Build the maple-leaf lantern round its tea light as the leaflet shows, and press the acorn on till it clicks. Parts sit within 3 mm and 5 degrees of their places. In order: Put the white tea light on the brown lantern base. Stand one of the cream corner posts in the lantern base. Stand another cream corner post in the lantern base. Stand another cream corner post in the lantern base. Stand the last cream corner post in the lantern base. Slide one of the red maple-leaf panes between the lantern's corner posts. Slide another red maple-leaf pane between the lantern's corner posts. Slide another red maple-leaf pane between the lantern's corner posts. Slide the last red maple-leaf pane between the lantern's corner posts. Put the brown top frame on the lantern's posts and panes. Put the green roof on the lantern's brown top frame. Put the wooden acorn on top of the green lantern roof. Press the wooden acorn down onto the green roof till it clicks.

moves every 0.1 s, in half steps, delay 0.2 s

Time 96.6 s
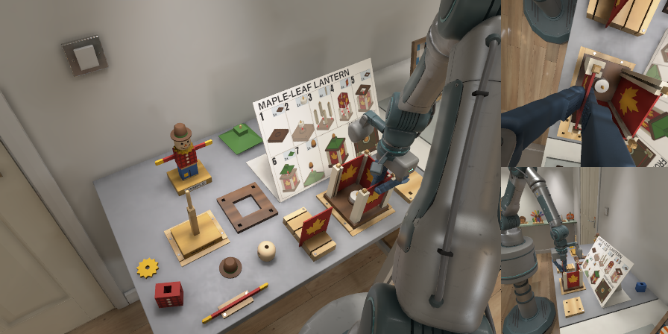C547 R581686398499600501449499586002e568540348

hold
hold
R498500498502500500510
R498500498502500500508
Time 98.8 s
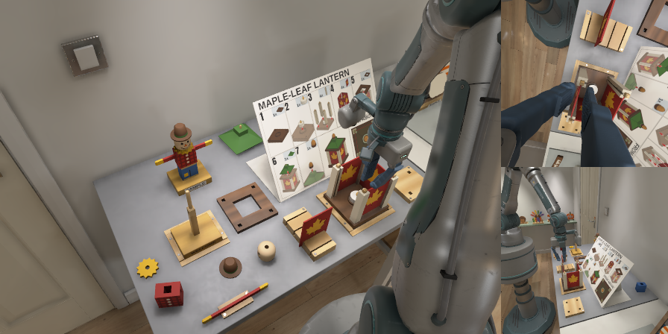C547 R569669393500600502449499586017e559528334

R413530455498502500500
R428528462
R448520473
R466512482
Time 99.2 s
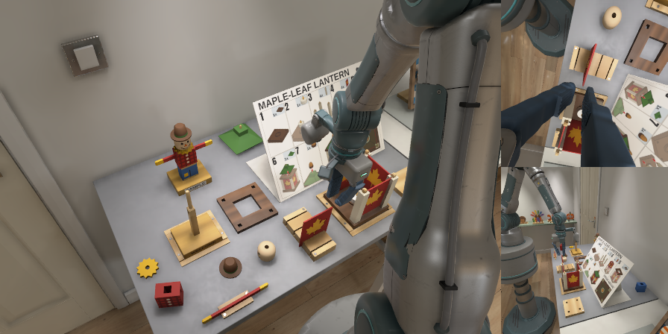C547 R546674382501600500450500586017e547527333

R486504490
hold
R500498498
hold
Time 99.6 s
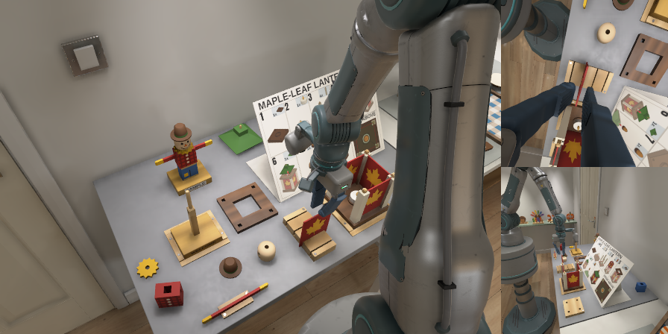C547 R540676379501600500450500586017e544528333

hold
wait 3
R502512498
R502528498
R500540498
